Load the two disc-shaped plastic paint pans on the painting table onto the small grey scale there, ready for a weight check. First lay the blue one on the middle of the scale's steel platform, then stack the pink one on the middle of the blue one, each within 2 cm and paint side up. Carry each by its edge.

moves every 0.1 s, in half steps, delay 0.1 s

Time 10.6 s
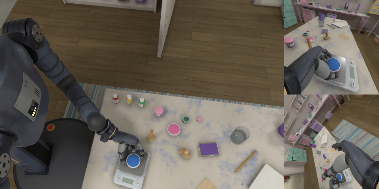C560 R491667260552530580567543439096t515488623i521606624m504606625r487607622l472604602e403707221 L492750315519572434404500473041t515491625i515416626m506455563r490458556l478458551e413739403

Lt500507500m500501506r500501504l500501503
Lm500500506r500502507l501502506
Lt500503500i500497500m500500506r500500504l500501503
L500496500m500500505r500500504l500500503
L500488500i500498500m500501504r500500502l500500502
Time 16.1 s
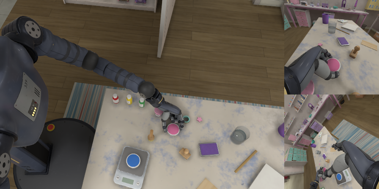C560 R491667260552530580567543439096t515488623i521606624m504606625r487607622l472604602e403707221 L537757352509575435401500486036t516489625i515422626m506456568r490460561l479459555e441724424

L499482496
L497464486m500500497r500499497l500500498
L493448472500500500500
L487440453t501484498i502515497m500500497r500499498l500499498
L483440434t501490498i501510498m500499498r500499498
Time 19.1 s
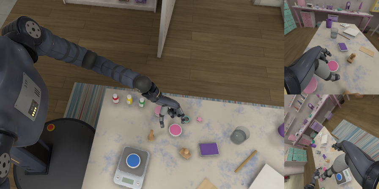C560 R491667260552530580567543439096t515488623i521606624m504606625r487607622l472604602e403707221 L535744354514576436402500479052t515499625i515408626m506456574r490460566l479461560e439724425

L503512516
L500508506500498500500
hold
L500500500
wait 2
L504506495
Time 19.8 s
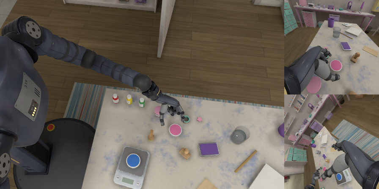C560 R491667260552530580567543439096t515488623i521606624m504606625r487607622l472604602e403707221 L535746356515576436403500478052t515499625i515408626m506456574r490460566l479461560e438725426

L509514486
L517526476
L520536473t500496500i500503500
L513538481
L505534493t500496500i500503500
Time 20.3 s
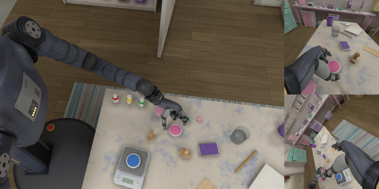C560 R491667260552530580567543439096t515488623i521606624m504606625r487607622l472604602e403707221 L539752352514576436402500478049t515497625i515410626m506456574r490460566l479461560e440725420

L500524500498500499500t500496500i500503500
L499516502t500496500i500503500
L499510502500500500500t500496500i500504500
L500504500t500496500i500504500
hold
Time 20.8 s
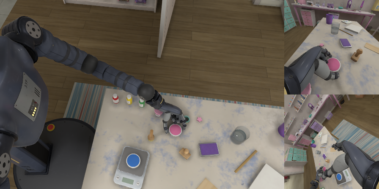C560 R491667260552530580567543439096t515488623i521606624m504606625r487607622l472604602e403707221 L539757351515575436402500478042t516492625i515415626m506456574r490460566l479461560e440726420

Lt499496500i500504500
Li500504500
Lt499496500i500504500
Lt499501500i499499500
Lt499496500i500504500m500500499r500500499l500500499
Lt499490499i500510499m500500497r500500497l500500497
Lt500485498i501515498l501500497
Lm500500497r500500497
Lt500484498i501515498m500500497r500500497l501499497
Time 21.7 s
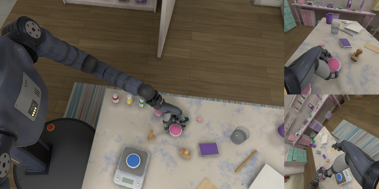C560 R491667260552530580567543439096t515488623i521606624m504606625r487607622l472604602e403707221 L539757351515575436402500478035t516488624i515420625m506456571r490460563l479461557e440726420

Lm500500497r500500497
Lm500500497r500500497l500500498
Lm500500497r500500497l500500498
L500500500
L498492499m500500497r500499498l500499498
L499480497e505494508
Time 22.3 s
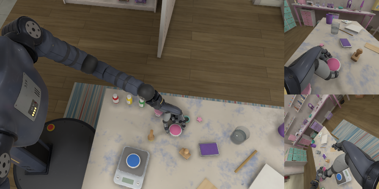C560 R491667260552530580567543439096t515488623i521606624m504606625r487607622l472604602e403707221 L539757351514575436402500478035t516488624i515420625m506456566r490460558l479460553e440726420

L496458494i501515498m500500497r500499498
L493440489m500499498r499499499l500499499
L485424476
L477416464
L464420453r500499499l500499499
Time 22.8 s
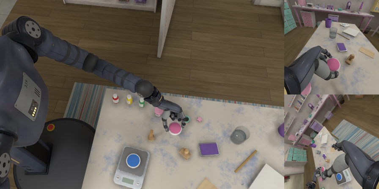C560 R491667260552530580567543439096t515488623i521606624m504606625r487607622l472604602e403707221 L536741347515575436403500478035t515488624i515420625m506455563r490459557l478459552e442725420

L454430445
L442444436e503504474
L433460433e509498486
L424476434e510494497
L420490439e501500496
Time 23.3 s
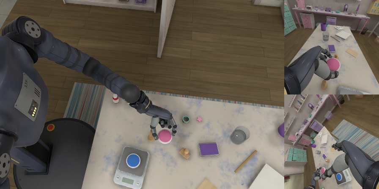C560 R491667260552530580567543439096t515488623i521606624m504606625r487607622l472604602e403707221 L520728330515575436403500478035t515488624i515420625m506455563r490458556l478458551e443725415

L416504444e484514486
L412518449e467526475
L416532457e455530477
L422542463e450528484
L439550474e453524494
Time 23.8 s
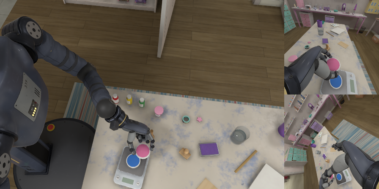C560 R491667260552530580567543439096t515488623i521606624m504606625r487607622l472604602e403707221 L498733318515575436403500478035t515488624i515420625m506455563r490458556l478458551e435731410

L459550485e461518501
L479542492
L492528497
L498514499
L499504502
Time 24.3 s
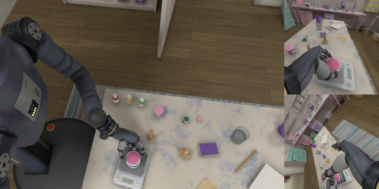C560 R491667260552530580567543439096t515488623i521606624m504606625r487607622l472604602e403707221 L492743315515575436402500478035t515488624i515420625m506455563r490458556l478458551e428734410

hold
hold
L502504501
L503512499
L503518499
L501518498
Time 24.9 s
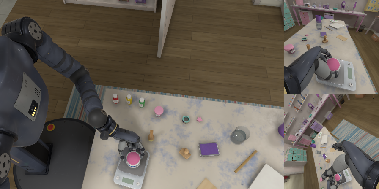C560 R491667260552530580567543439096t515488623i521606624m504606625r487607622l472604602e403707221 L492744315514575436402500478035t515488624i515420625m506455563r490458556l478458551e428734410

L500514500
L500510500t501488499i501511499r500499500
L500506500t500496500i500504500
L500504500t500501500i500499500r500501500
Lt500502500i500498500r500501500
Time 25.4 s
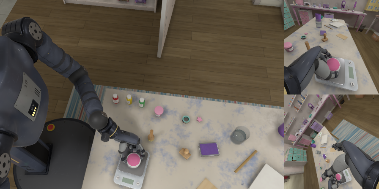C560 R491667260552530580567543439096t515488623i521606624m504606625r487607622l472604602e403707221 L493747315515575436402500478037t515488624i515419626m506455563r490457556l478458551e427734410

Lt500503500i500497500
Lt500504500i500496500
Lt500509500i500491500m500501505r500501502l500502504
Lt500507500m500502507r500501506l500501503
Lm500502508r500501505l501502506
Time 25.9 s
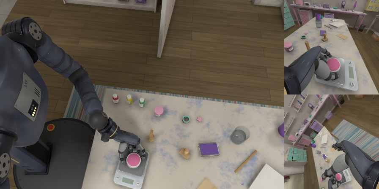C560 R491667260552530580567543439096t515488623i521606624m504606625r487607622l472604602e403707221 L493748315515575436402500478049t515497624i515410626m506457567r490459559l478459553e427734410

Lt500504500i500496500m500500506l500500503
L499496502t500504500i501495500m500499504r500500502l500500503
L499488502r500500502l500500502
L499474502t500502500i500498500r500500502
L497460501m500500501r500500502e515494499
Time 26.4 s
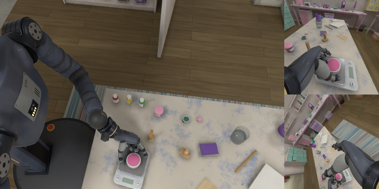C560 R491667260552530580567543439096t515488623i521606624m504606625r487607622l472604602e403707221 L492745315515575436402500478057t515502624i515404626m506456574r490460563l478460558e427734410

L488444510492500499500r500500502l500500501e509496510
L477434523486500497500r500500502e493500525
L457440542479500494500e465504549
L442454553474500495500l501501501
L440468555478500496500
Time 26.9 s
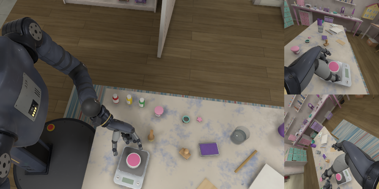C560 R491667260552530580567543440096t515488623i521606624m504606625r487607622l472604602e403707221 L484730323517565426403500478058t515503624i515404626m506456574r490460566l478460559e422734420

L449476547482500496500
L465482532489500496500
L479488518494502498500
hold
L499498502
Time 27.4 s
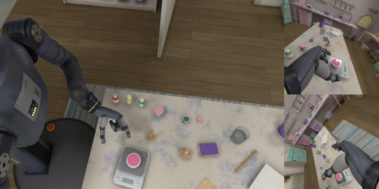C560 R491667260552530580567543439096t515488623i521606624m504606625r487607622l472604602e403707221 L476725330518558420402500478058t515503624i515404626m506456574r490460566l479461560e412734429

hold
L500500500
hold
hold
hold
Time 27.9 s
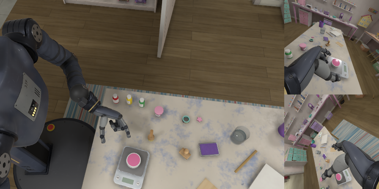C560 R491667260552530580567543439096t515488623i521606624m504606625r487607622l472604602e403707221 L476725330518558420402500478058t515503624i515404626m506456574r490460566l479461560e412734429

hold
hold
hold
hold
hold
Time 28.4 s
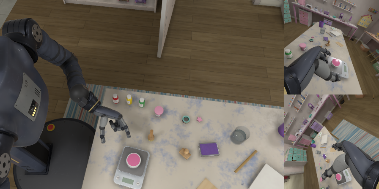C560 R491667260552530580567543439096t515488623i521606624m504606625r487607622l472604602e403707221 L476725330518558420402500478058t515503624i515404626m506456574r490460566l479461560e412734429

done
